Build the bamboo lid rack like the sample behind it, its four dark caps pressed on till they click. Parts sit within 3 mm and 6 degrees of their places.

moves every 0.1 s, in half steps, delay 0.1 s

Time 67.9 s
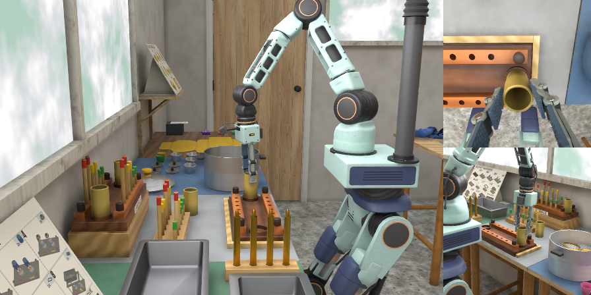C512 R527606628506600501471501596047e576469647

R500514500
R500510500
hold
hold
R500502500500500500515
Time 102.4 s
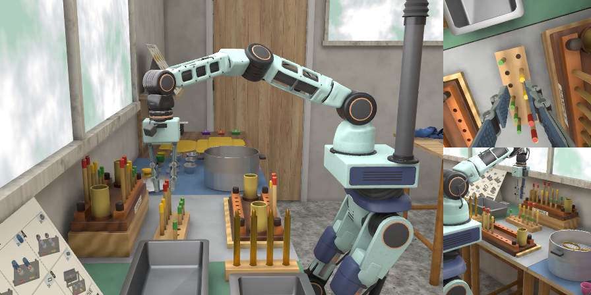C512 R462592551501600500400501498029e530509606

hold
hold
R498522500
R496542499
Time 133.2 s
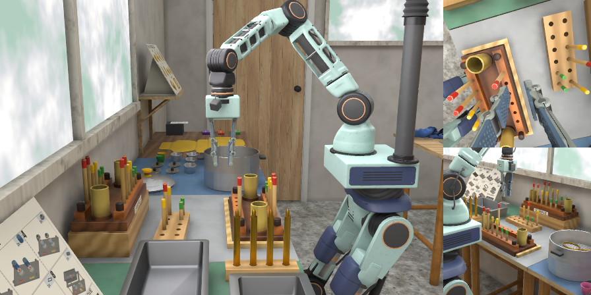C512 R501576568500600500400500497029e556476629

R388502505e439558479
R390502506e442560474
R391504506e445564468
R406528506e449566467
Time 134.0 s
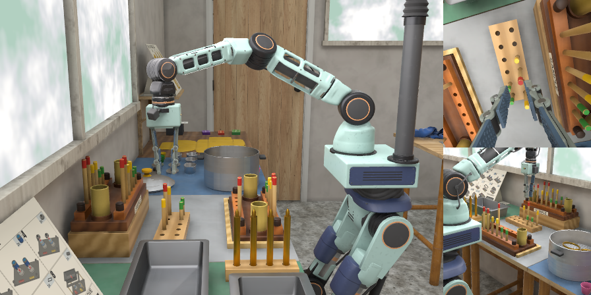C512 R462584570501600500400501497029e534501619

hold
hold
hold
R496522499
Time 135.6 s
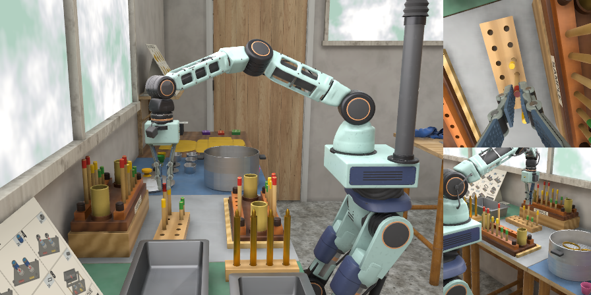C512 R461595570500600500400500497011e531506619

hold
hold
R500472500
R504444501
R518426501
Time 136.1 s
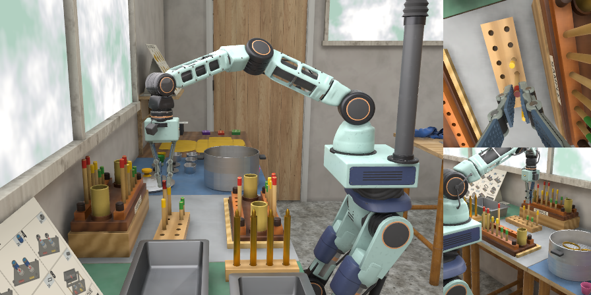C512 R461591570500600500400500497011e532505619

R536426504e530452517
R563448509e541442533
R589474513e552434543
R601486513e558432540
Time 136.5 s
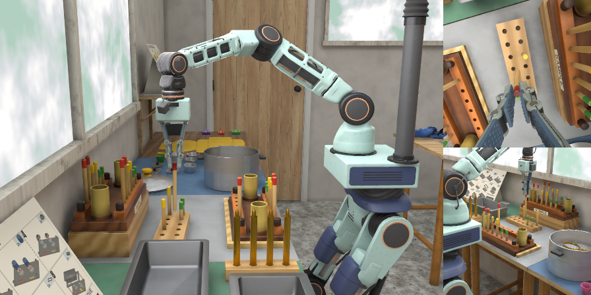C512 R471578571499600500400499497011e538494623

R604488511e561438533
R602490511e562444527
R601490513e565446521
R603488513500502498500e570446516
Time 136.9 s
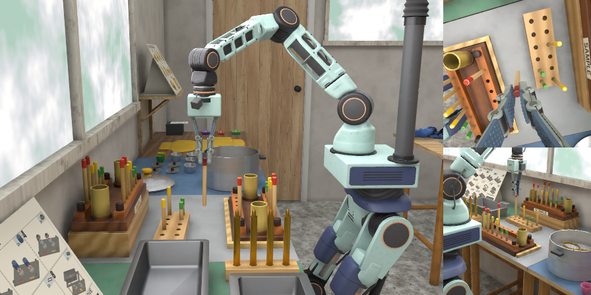C512 R493576574499600500400499497010e553479631

R602492511
R585518510
R565542509
R534534504
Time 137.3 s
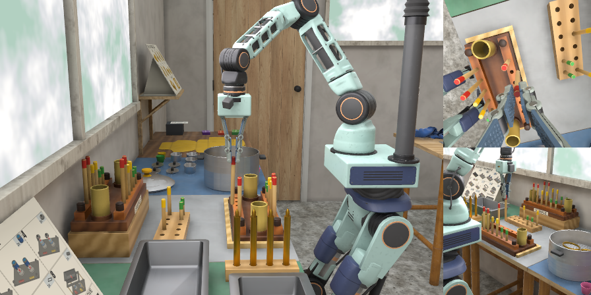C512 R513577576499600500400499497010e568468633

R510512500
R500500500500500498500
hold
hold
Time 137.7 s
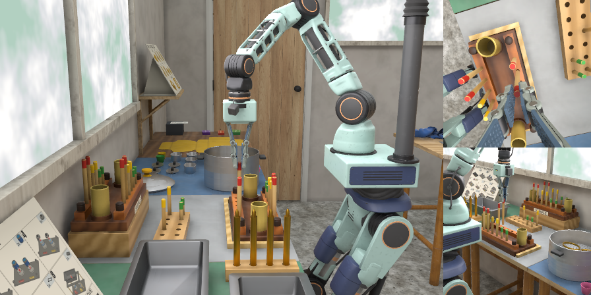C512 R516580576500600500400500497010e569468633

R500510500
R500520502
R500530502
R500534500
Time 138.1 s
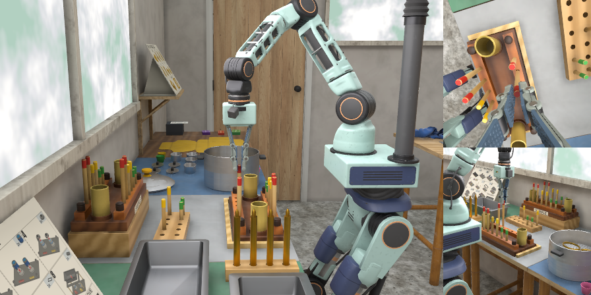C512 R516583577500600500400500497010e567469633

R500536500
R502536500
R502528502
hold
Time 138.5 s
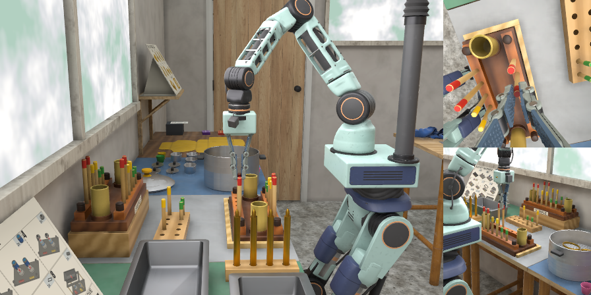C512 R516590577500600500400500497011e564471632

hold
R500510502500500500515
hold
hold
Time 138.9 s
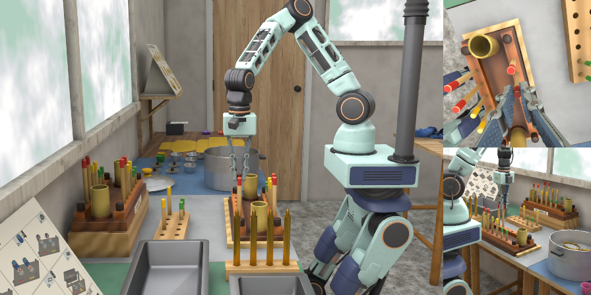C512 R516591577500600500400500497018e563471632

hold
hold
hold
R500458498e519488505
R494422497e535480506
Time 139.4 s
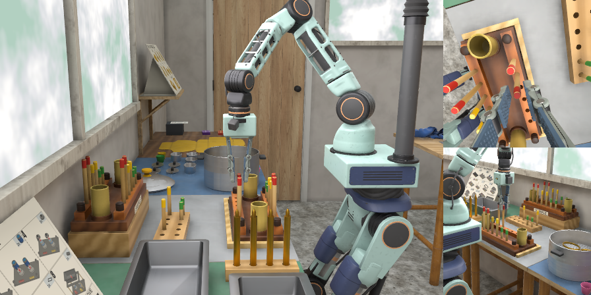C512 R516591577500600500400500497026e563471632

R467432490
R437466479
R413494473
R410508470500498498503
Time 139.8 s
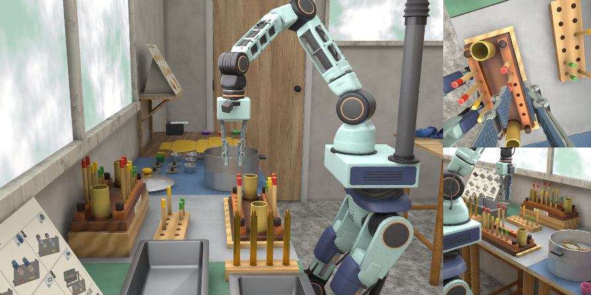C512 R509578575499600500400499498026e564471632

R408514470
R408516470
R406516470
R406516470e440564461
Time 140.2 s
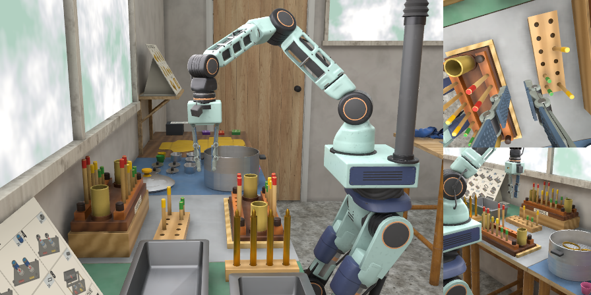C512 R489581568501600500400501497029e548483627

R406516470e444568458
R410520470e449570451
R425540475
R444558482
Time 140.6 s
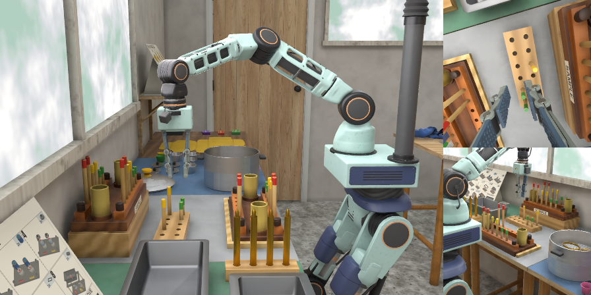C512 R469584562502600500400502497029e535498617

R469542491
R490516498
R500500500
hold
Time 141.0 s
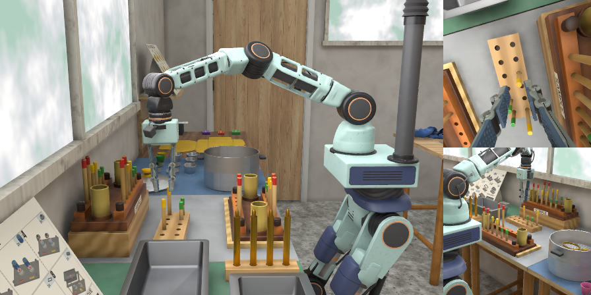C512 R462593560501600500400501497029e530507611

hold
hold
R496522499
R492544501
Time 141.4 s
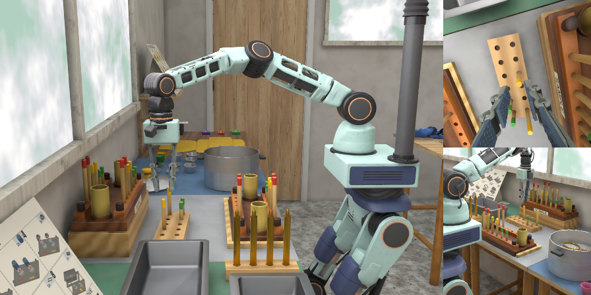C512 R461594560500600500400500497029e530508611

R494554501
R498546500
R500526498
hold
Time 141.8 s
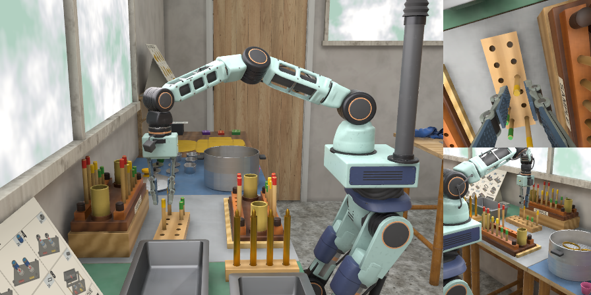C512 R461604560501600500400501497029e528512611

hold
R500500502500500500471
hold
hold
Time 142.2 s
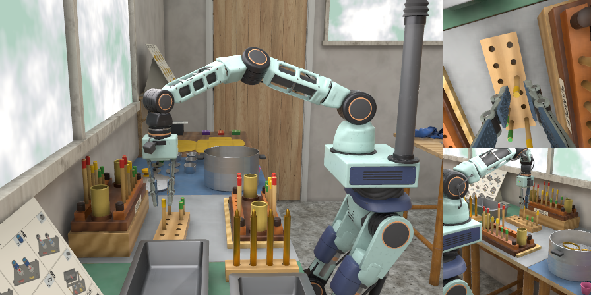C512 R460604560500600500400500497019e528512611

hold
hold
hold
hold
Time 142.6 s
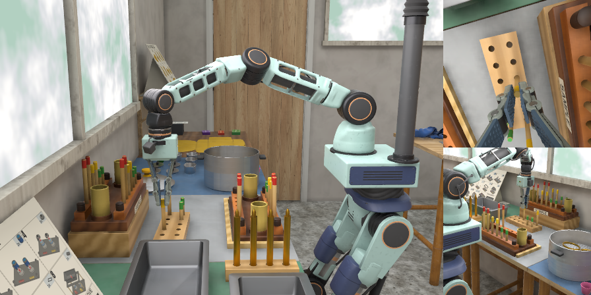C512 R460604560500600500400500497010e528512611

hold
R500472500
R504444501
R515424507e518460515
R532424516e525448531
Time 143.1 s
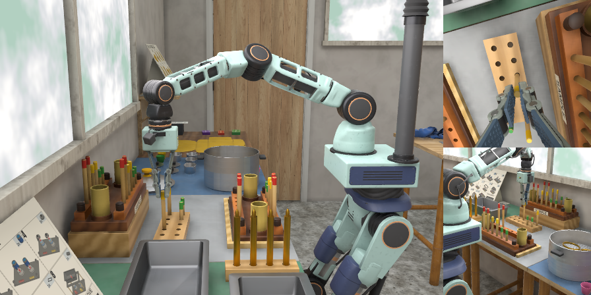C512 R461596560500600500400500497010e529509611

R556440530
R580464540
R592476544
R594478544
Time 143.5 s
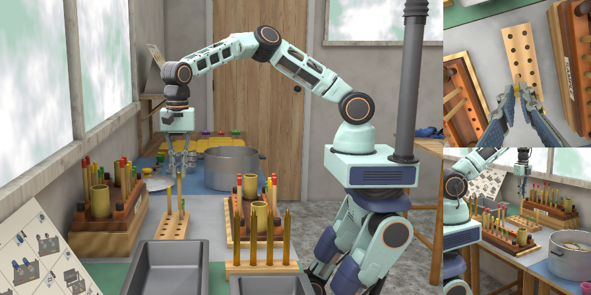C512 R474585567499600500400499497010e538495621

R592478544e564438551
R592478544500500498500e569442546
R592476544
R590478544
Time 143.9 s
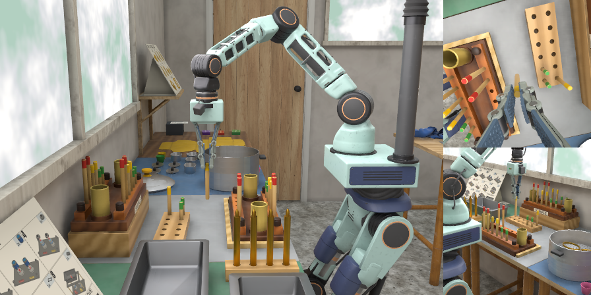C512 R494580576499600500400499497010e553480632

R590492544
R584512541
R560548528
R532574516e484512511
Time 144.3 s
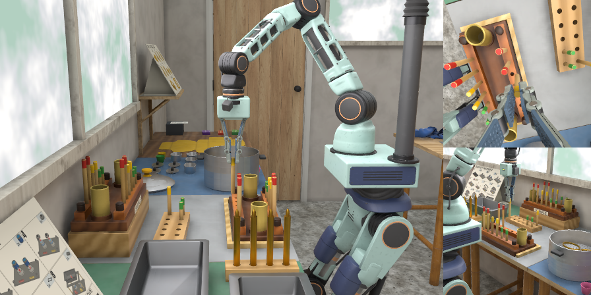C512 R513580585499600500400499497010e570468636

R511556506
hold
hold
hold
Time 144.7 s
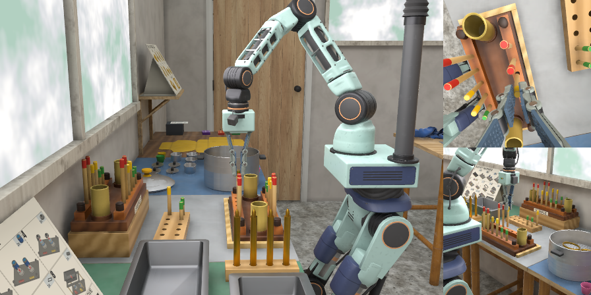C512 R516589586500600500400500496010e568470638

R498510498
R498518498
R498526498
R498532500
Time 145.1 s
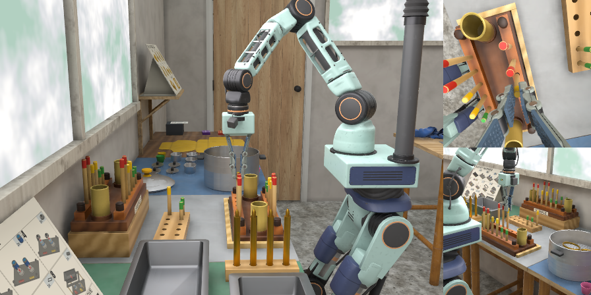C512 R515592586500600500400500496010e566471637

R500538500
R500536500
R500528500
hold
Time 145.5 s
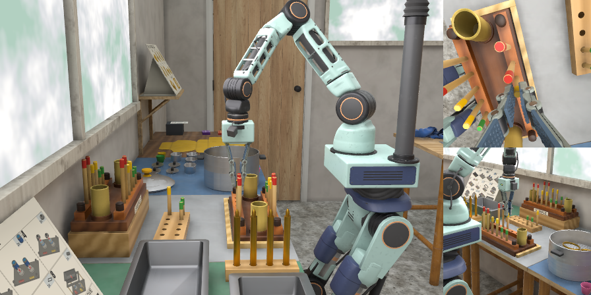C512 R515598586500600500400500496010e562473637

hold
R502510500500500500515
hold
R500504500
